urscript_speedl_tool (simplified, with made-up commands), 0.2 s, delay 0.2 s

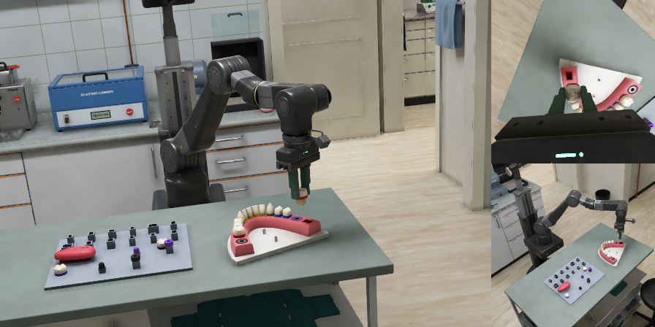R 87 565 1527, 0 100 0, -70 0 -72, 28. Base. Camera 1567, -3 30 95, 100 8 0

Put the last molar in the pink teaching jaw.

speedl(in_tool([0.002, -0.001, 0.096, 0.00, 0.04, 0.04]), a=5)
rq_move(211)
set_base([0.000, 0.000, 0.00])
